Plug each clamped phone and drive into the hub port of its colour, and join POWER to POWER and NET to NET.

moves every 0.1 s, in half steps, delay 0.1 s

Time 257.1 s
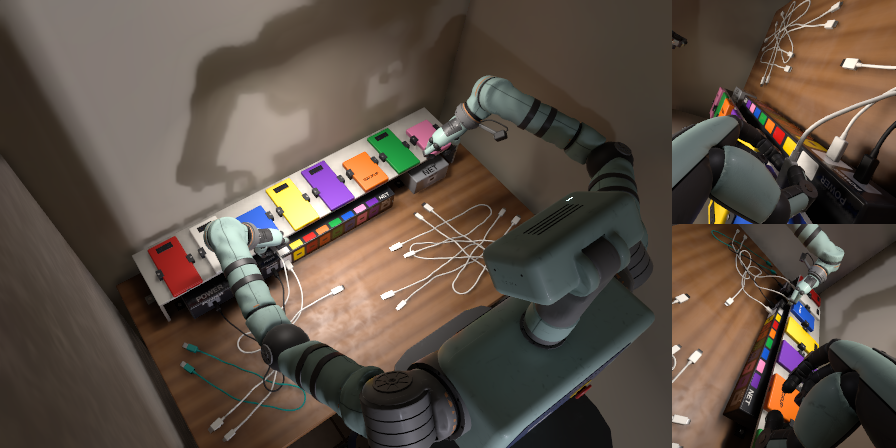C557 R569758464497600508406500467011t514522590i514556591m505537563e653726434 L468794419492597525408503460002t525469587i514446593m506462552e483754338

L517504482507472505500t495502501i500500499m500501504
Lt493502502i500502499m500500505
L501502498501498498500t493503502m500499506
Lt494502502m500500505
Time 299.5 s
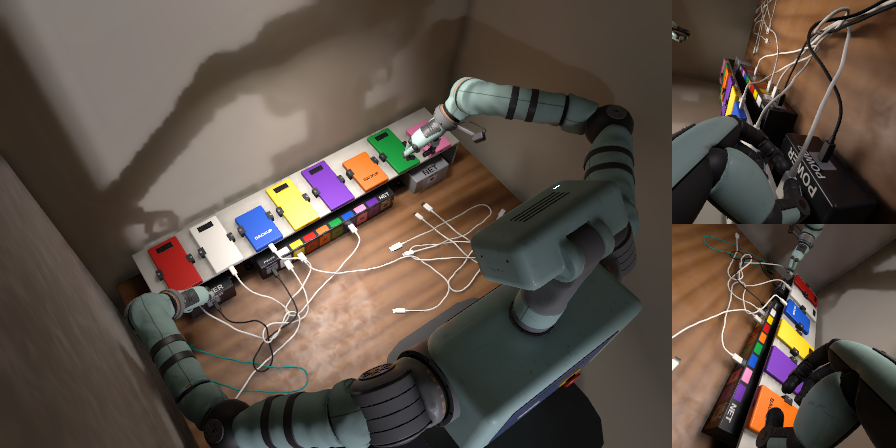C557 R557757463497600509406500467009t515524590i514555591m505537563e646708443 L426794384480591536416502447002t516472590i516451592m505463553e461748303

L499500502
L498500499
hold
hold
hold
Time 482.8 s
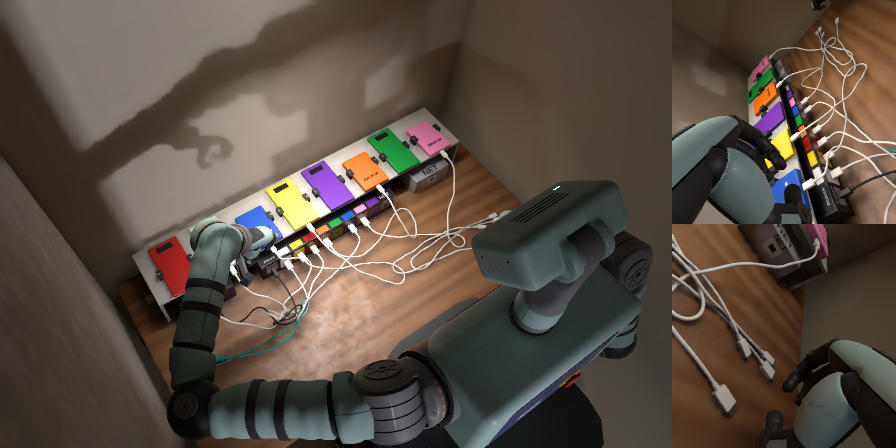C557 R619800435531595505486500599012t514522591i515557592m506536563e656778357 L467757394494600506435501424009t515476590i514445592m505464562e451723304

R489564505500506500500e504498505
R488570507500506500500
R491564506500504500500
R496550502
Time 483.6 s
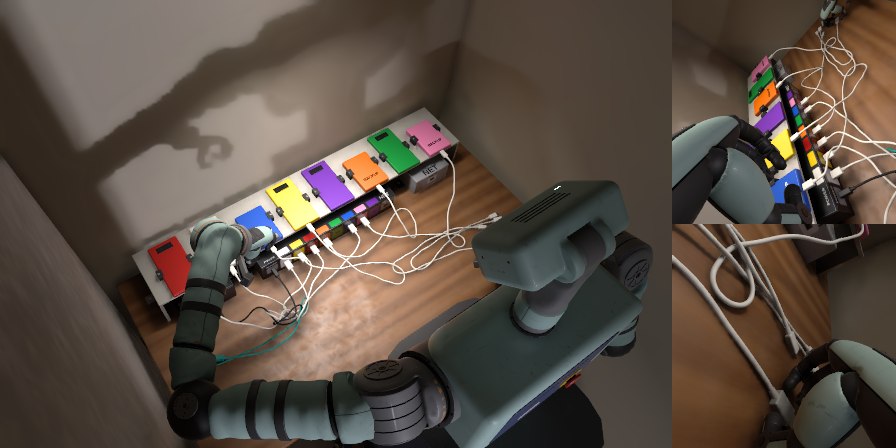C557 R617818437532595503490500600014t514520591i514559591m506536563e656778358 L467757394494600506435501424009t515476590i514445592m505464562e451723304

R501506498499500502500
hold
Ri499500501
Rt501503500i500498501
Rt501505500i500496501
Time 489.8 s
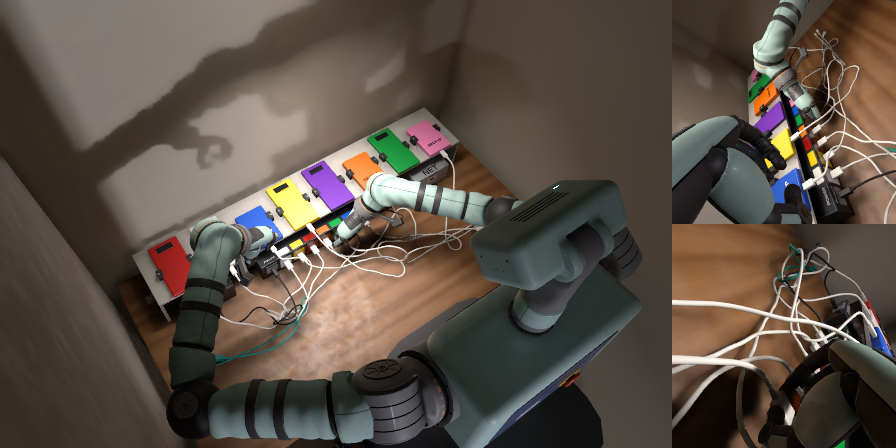C557 R513811435488599512420498441005t515526591i515551592m506538552e604760422 L467758394494600506435501424009t515476590i514445592m505464562e451723304

hold
hold
Rt501507497
hold
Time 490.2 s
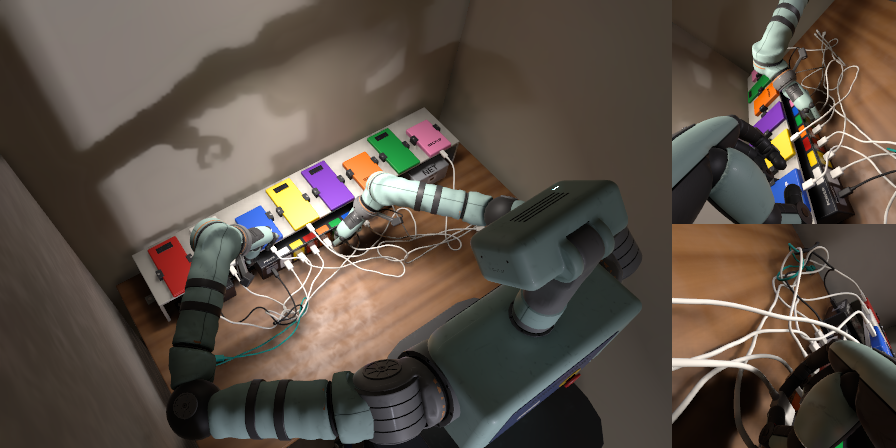C557 R513811435488599512420498441005t514526591i515551592m506538552e604760422 L467757394494600506435501424009t515476590i514445592m505464562e451723304

R500500500
R501498503
R499498504498500499500
R499500504
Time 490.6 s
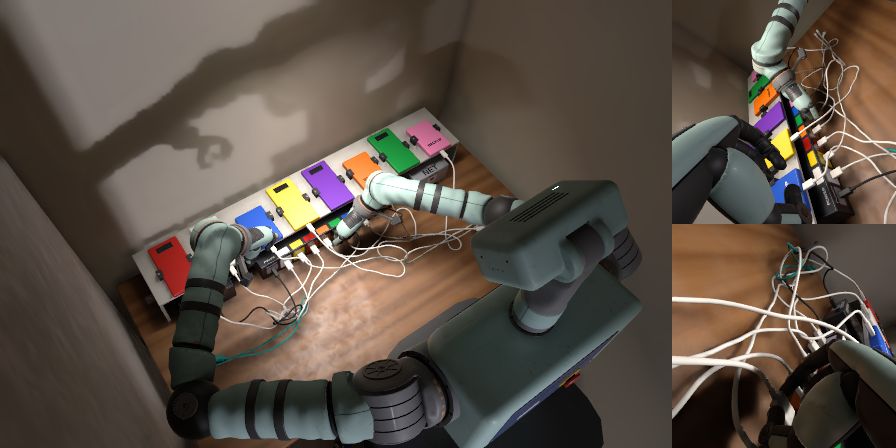C557 R513810435488599512419498441005t515526591i515551592m506538552e603759422 L467757394494600506435501424009t515476590i514445592m505464562e451723304

R498500503
R496500502
R498500503
R501502503t500509496i501492496
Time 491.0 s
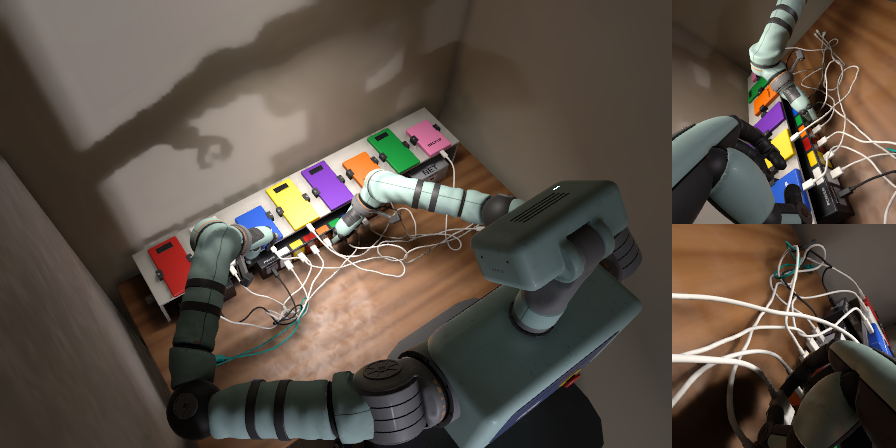C557 R512810436489599512420498441005t515526591i515550592m506538552e602759422 L467757394494600506435501424009t515476590i514445592m505464562e451723304

R501502503t500510496i502491496
Rt500511495i502490495
R499502502t500513494i502488494
Rt501514493i502487492
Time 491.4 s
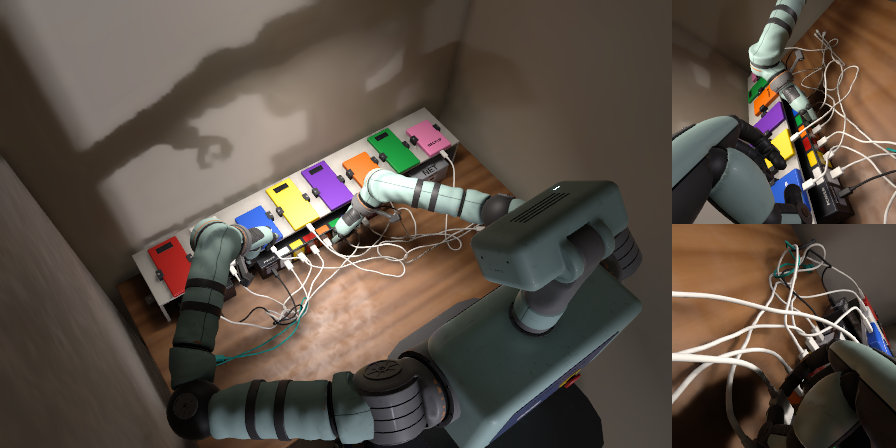C557 R512810437489599512420498441005t515526591i515551592m506538552e602758422 L467757394494600506435501424009t515476590i514445592m505464562e451723304

hold
hold
hold
hold
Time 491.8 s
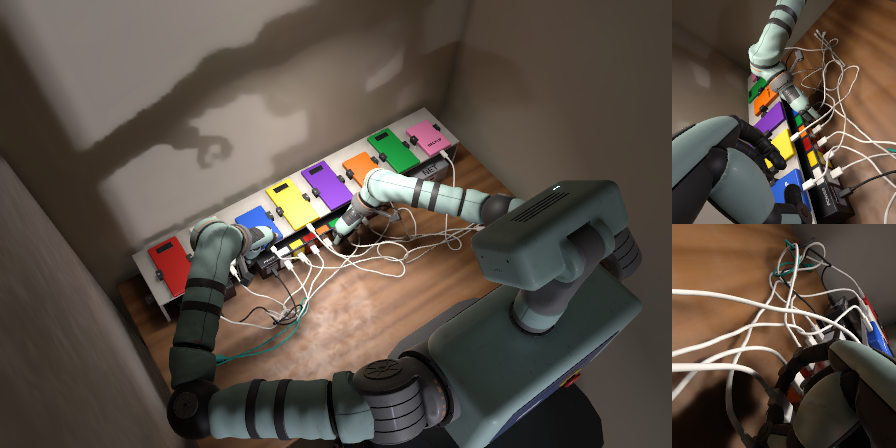C557 R512810437489599512419498441005t515526591i520550592m506538552e602758423 L467757394494600506435501424009t515476590i514445592m505464562e451723304

hold
hold
hold
Rt503515492i497487492
R501502498
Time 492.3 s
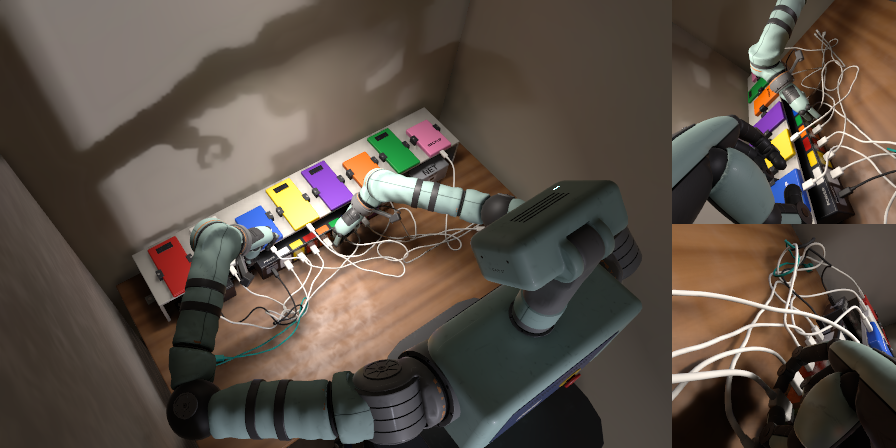C557 R512810437489599512419498441004t514527591i521550592m506538552e601758422 L467757394494600506435501424009t515476590i514445592m505464562e451723304

R502502497
R504502498504508501500
R507504497509524501500t503513494i501489494
R506504495509524501500t502509496i500492496
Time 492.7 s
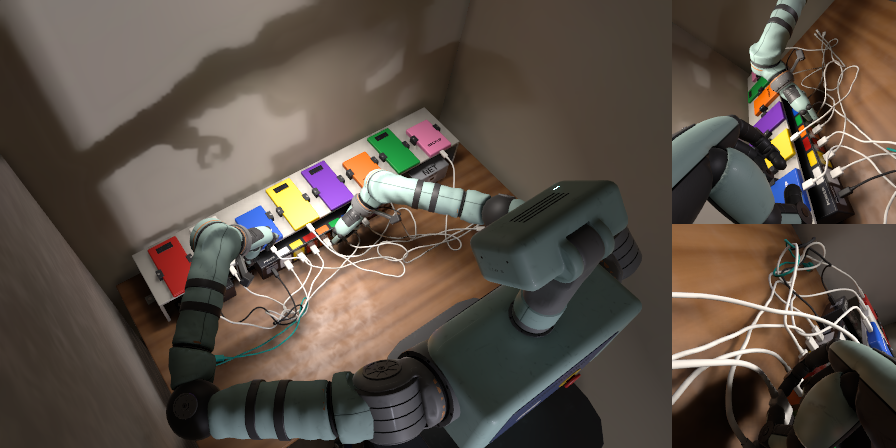C557 R512810436489598513418499443005t515527591i516550592m506538552e603759422 L467758394494600506435501424009t515476590i514445592m505464562e451723304

R505502496506512502500t502507497i500494497
hold
R500502500
hold
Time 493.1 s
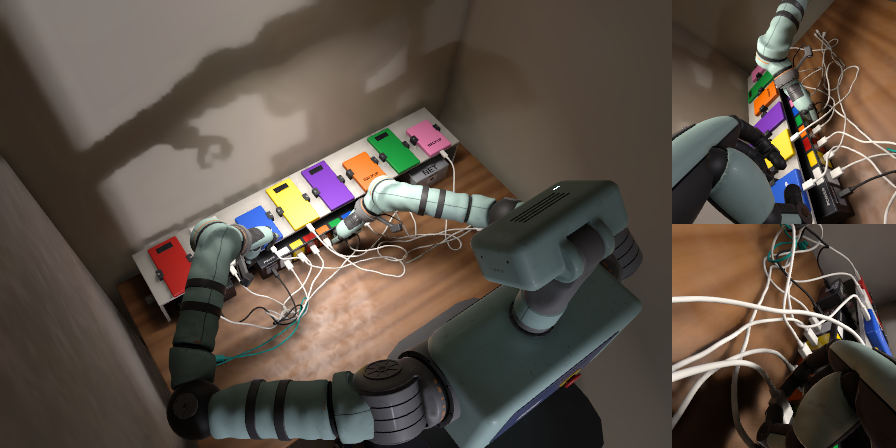C557 R513810436490598519412500452005t516526591i515550592m506538552e606761422 L467757394494600506435501424009t515476590i514445592m505464562e451723304

R501500498
hold
hold
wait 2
R502500494499490502500
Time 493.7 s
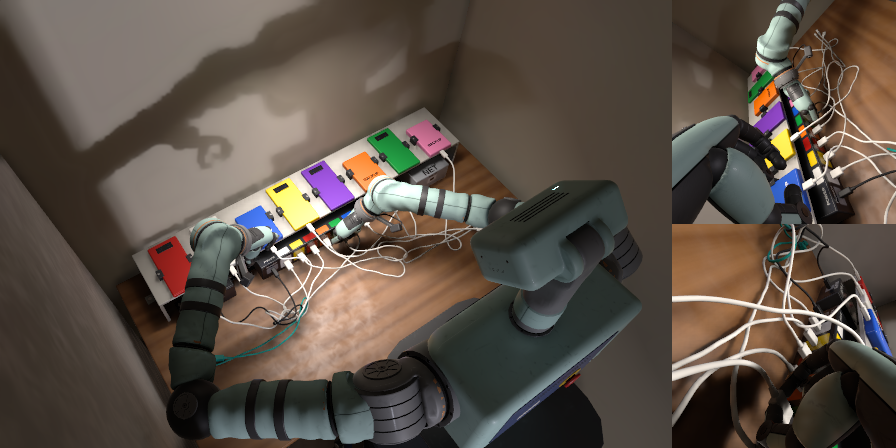C557 R513810436490598519412500452005t516526591i515550592m506538552e606761422 L467757394494600506435501424009t515476590i514445592m505464562e451723304

R500498490501482503500
R497498493501488503500
R498500499
R499502504
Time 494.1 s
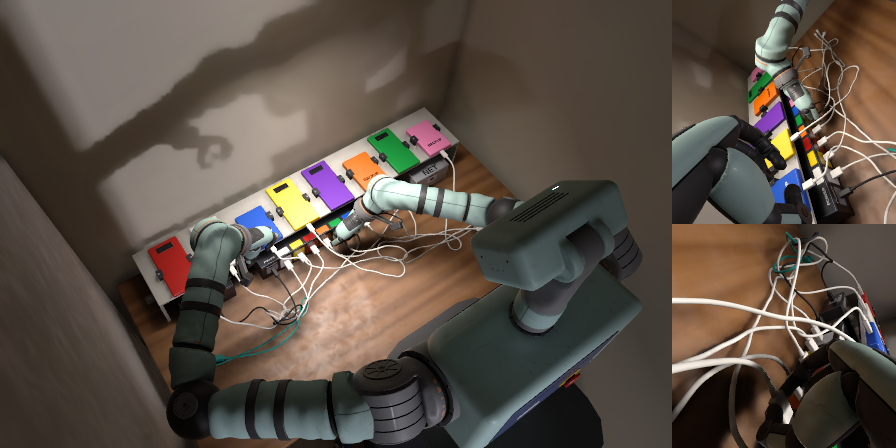C557 R512810435487598518417499445005t516526591i515550592m506538552e605761422 L467757394494600506435501424009t515476590i514445592m505464562e451723304

R499502504
R498500503
R498500503
hold
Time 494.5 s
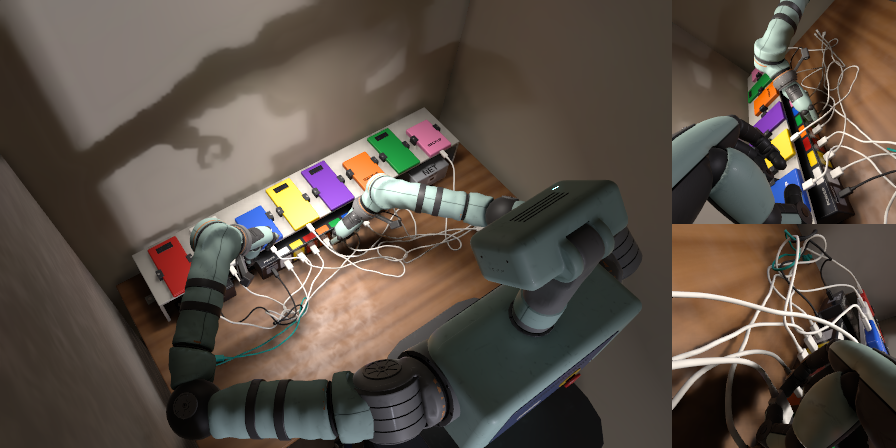C557 R512810436487598518417499445005t517526591i515550592m506538552e604760422 L467757394494600506435501424009t515476590i514445592m505464562e451723304

R502502504
R501502503
Rt499508496i501493496
Rt499509496i502492496
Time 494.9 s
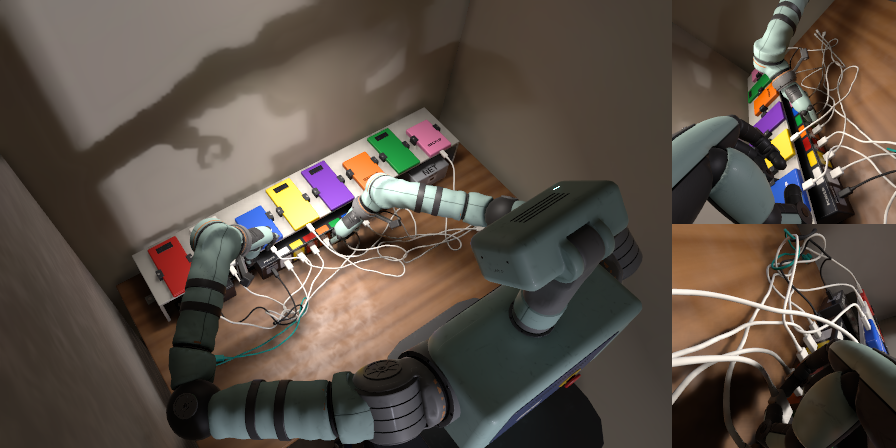C557 R512810436487598518417499445005t517526591i515550592m506538552e604760422 L467757394494600506435501424009t515476590i514445592m505464562e451723304

Rt499511495i502491495
Rt499512494i502489494
Rt500513493i502488493
Rt500515493i502487493
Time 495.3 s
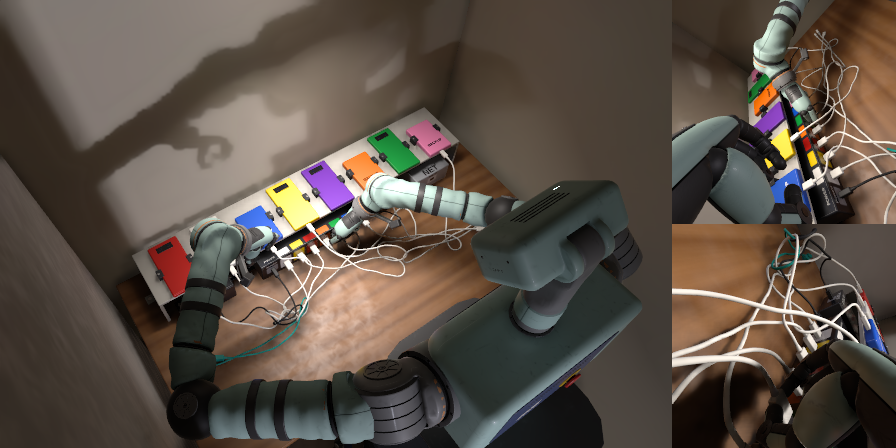C557 R512810436487598518416499445005t516526591i515550592m506538552e604760422 L467757394494600506435501424009t515476590i514445592m505464562e451723304

hold
hold
Ri497487492
Rt503513493i496489493
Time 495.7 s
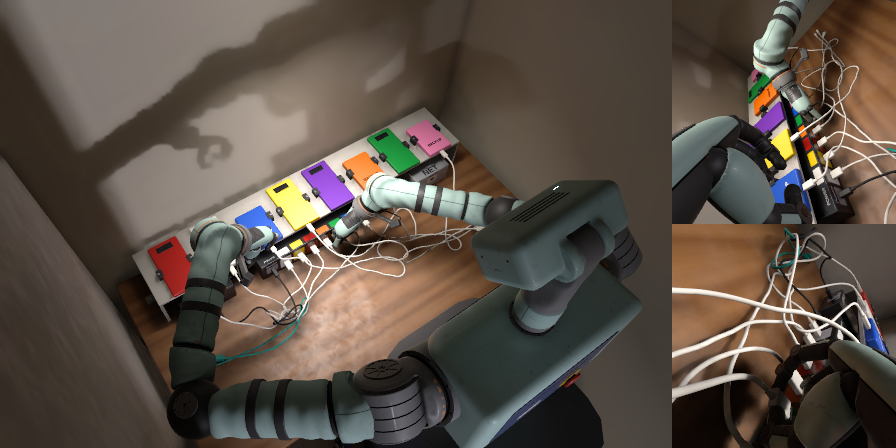C557 R512810436487598518416499445004t514527591i522549592m506538552e604760422 L467757394494600506435501424009t515476590i514445592m505464562e451723304

Rt503511494i496490494
Rt503512494i498488493
Rt503511494i495490493
Ri500489494
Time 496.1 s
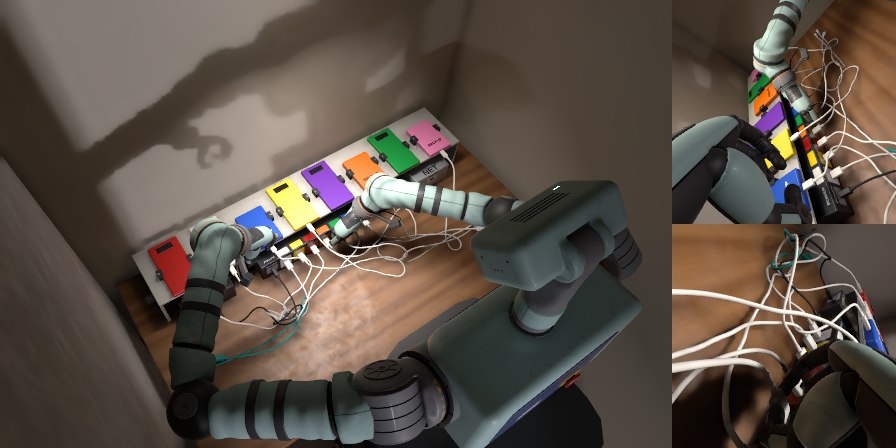C557 R512810436487598518417499445005t516526591i515550592m506538552e604760422 L467757394494600506435501424009t515476590i514445592m505464562e451723304

R502502497t501511495i502491495
R505500496502500501500t500507497i501494498
R509502497510500507500t500506498i501495498
R512504496512502511500m500500501
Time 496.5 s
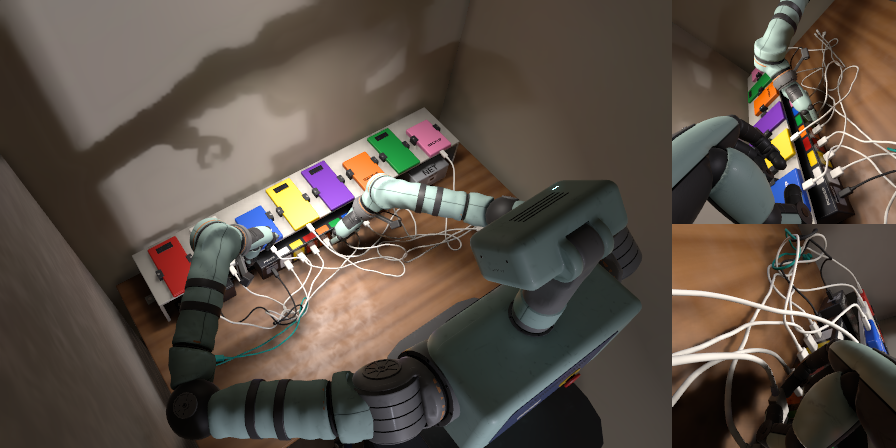C557 R512810436486597520416499445005t516526591i515550592m506538552e605760422 L467758394494600506435501424009t515476590i514445592m505464562e451723304

Rt500505498
R503502499502500501500
hold
Ri501496498
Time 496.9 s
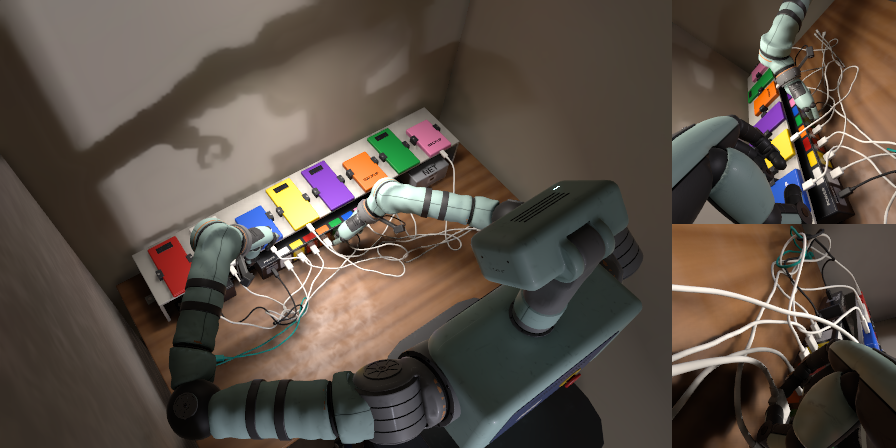C557 R513810436483596524416498446005t516526591i515551593m506538553e608762421 L467757394494600506435501424009t515476590i514445592m505464562e451723304

R501500498
R499496494502500501500
R497496493
R498498499
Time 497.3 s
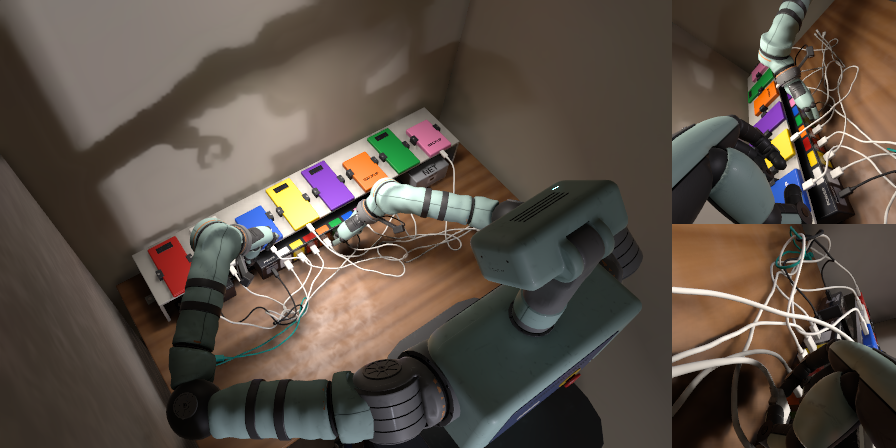C557 R513810435482595524416498445005t516526591i515551593m506538553e608762421 L467757394494600506435501424009t515476590i514445592m505464562e451723304

R498500503
R498502503
R498502503
R498500503
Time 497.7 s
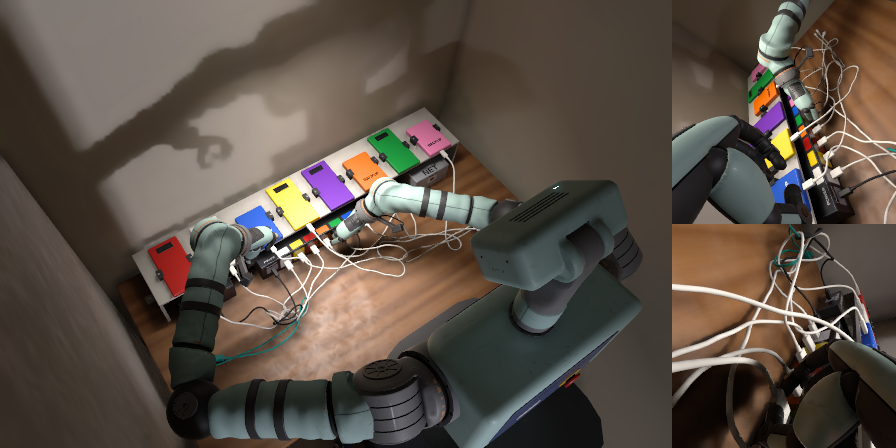C557 R512810436482595524416499446005t516526591i515551593m506538553e607762421 L467757394494600506435501424009t515476590i514445592m505464562e451723304

R498500503
R501500503i500495498m500500501
R502502504t500506497i501494497
R501502503t500507497i501493497
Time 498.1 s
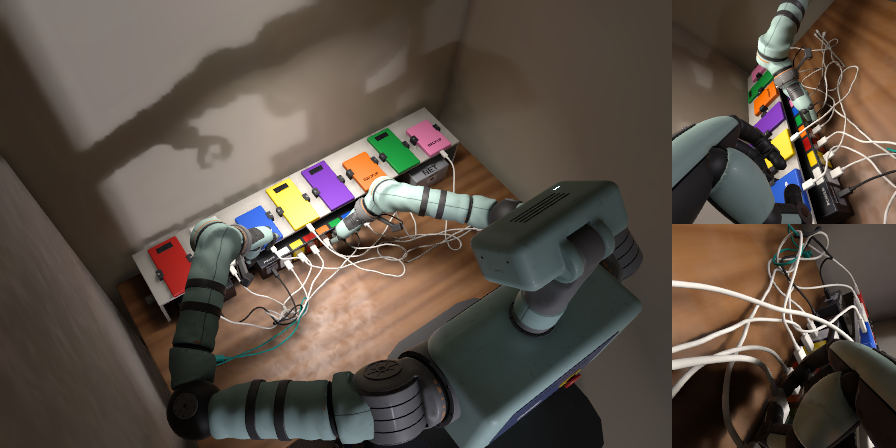C557 R512809437482595525416498445005t516526591i515551592m506538553e607761421 L467757394494600506435501424009t515476590i514445592m505464562e451723304

R499502502t500508496i501492496m500500499
Rt500509496
Ri502491495
hold
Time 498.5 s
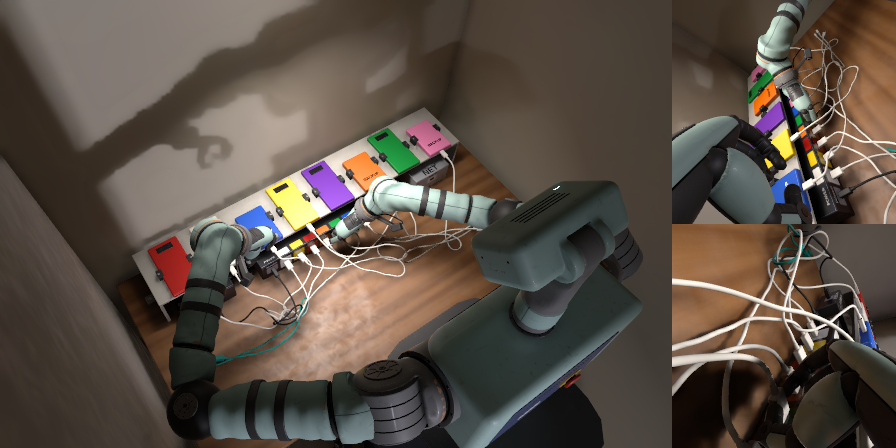C557 R511810437482595525416499445005t517526591i515551592m506538553e607761421 L467757394494600506435501424009t515476590i514445592m505464562e451723304

hold
R501504503500498500500t500513494i502488494
R501504506500496500500t501521488i504481487m500500501
R500504507500494500500t502527481i506475480
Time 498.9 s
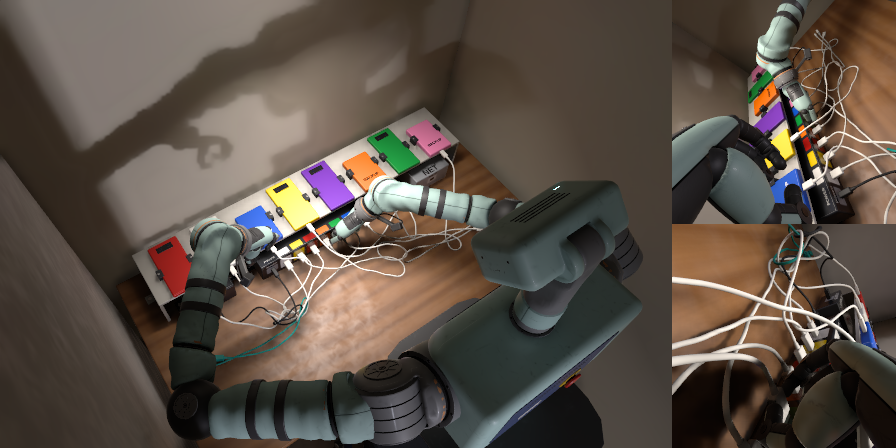C557 R511810437482595524417498445005t517526591i515551592m506538553e606761421 L467757394494600506435501424009t515476590i514445592m505464562e451723304

R499504509t502528480i506475479
R498504511500496500500
R497504512500496500500m500500499
R495504514500496500500
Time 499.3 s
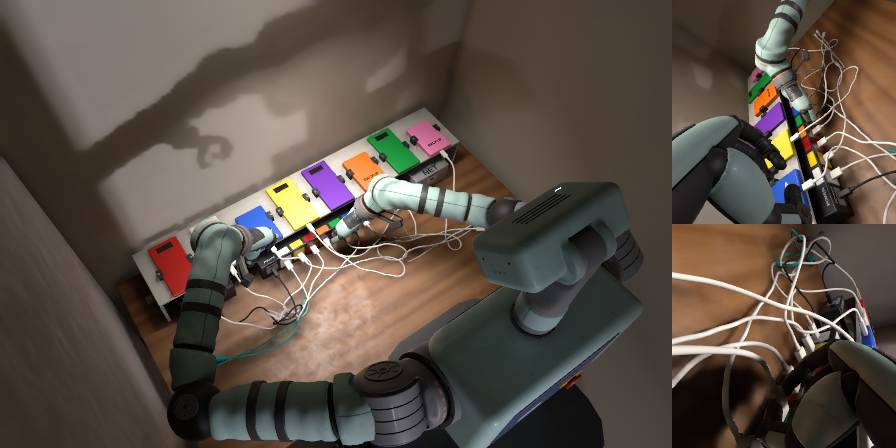C557 R511810437481595524419498441004t518527590i516551592m506538554e605761422 L467757393494600506435501424009t515476590i514445592m505464562e451723304

R496502517500496500500
R495504514
R494504508
R496506509
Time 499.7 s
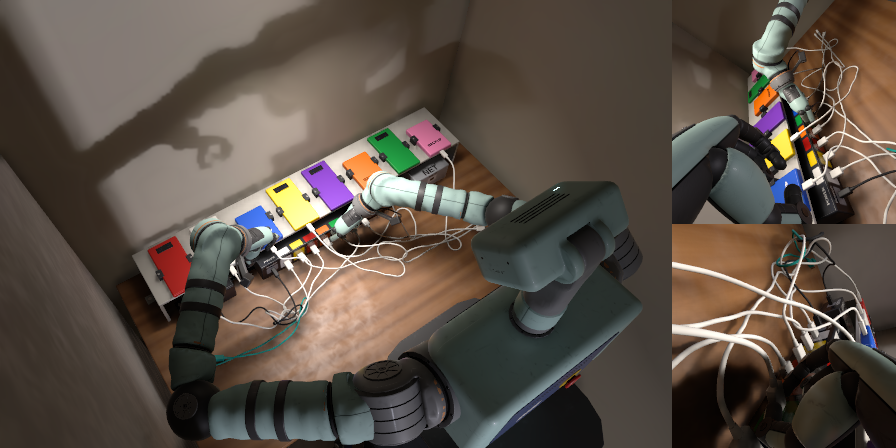C557 R510809439481595523421499439004t518527591i516551592m506538553e604760422 L467757394494600506435501424009t515476590i514445592m505464562e451723304

R496508509
R497506512
R497504512
hold
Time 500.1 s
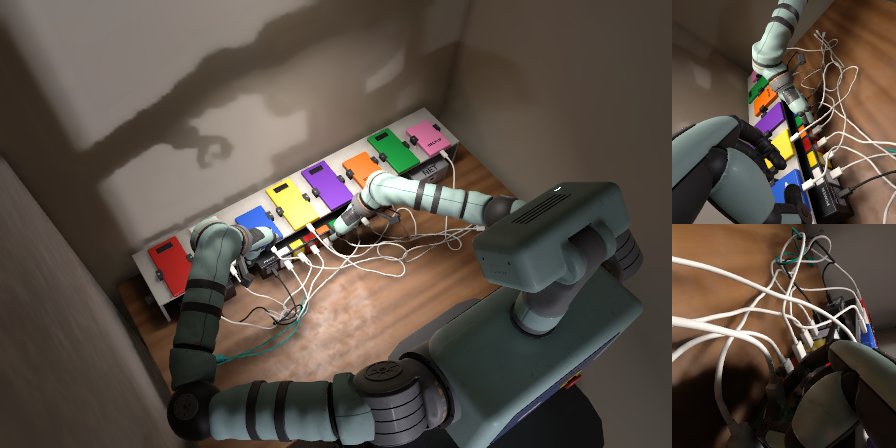C557 R510810440481595523421499439004t518527591i516551592m506537553e603759422 L467757394494600506435501424009t515476590i514445592m505464562e451723304

hold
R499504509
hold
R499504509
hold
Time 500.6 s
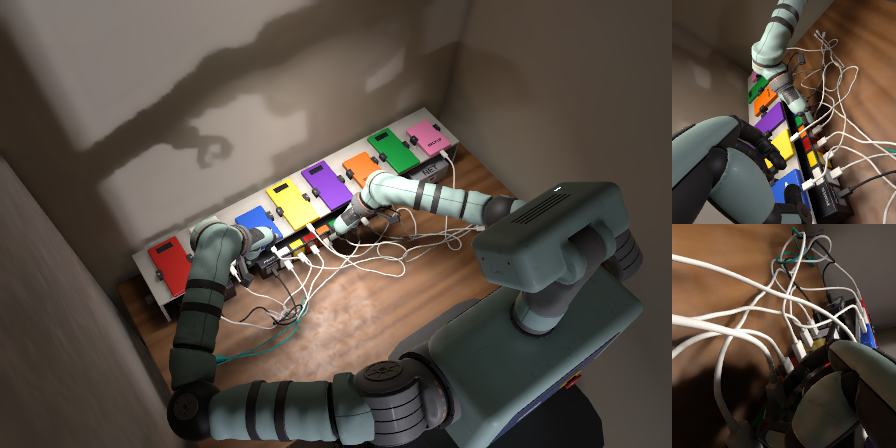C557 R510810440480595524421499439004t518527591i516551592m505537553e603759422 L467757394494600506435501424009t515476590i514445592m505464562e451723304

R500506507505500503500
R501506506512498508500
R501508506514496512500
R501510506514496512500
